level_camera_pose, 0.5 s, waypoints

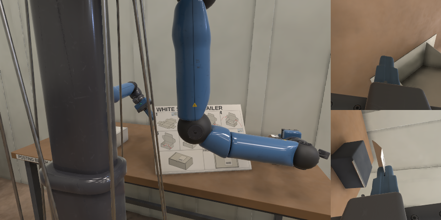R 462 276 719, 32 11 94, 2 -99 11, 0. L -76 299 1111, 58 79 -19, 75 -61 -25, 0. Base. Camera 1296, 0 22 98, 100 1 0
R616569430532511594502401511000 L481575528558579481575439475000 B500500500

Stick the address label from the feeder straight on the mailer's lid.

R615569430532511594502401511000 B479588479
